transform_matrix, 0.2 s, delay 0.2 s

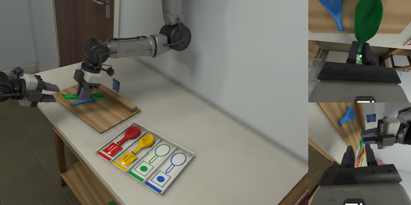R 50 -198 917, 7 91 -41, 3 41 91, 30. L 75 -97 891, -2 -31 -95, 100 -7 0, 17. Base. Camera 861 -503 1470, -59 58 -56, 64 76 11
right matrix: -0.997 0.026 0.073 0.050 0.077 0.405 0.911 -0.198 -0.006 0.914 -0.406 0.917; gripper: 0.030
left matrix: 0.067 0.998 -0.021 0.075 0.948 -0.071 -0.310 -0.097 -0.311 0.001 -0.950 0.891; gripper: 0.017
base: 0.000 0.000 0.000

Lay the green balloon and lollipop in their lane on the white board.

right matrix: -0.999 -0.016 0.033 0.057 0.014 0.661 0.750 -0.163 -0.034 0.750 -0.660 0.920
left matrix: -0.017 1.000 0.004 0.160 0.973 0.018 -0.231 -0.081 -0.231 0.000 -0.973 0.890; gripper: 0.000
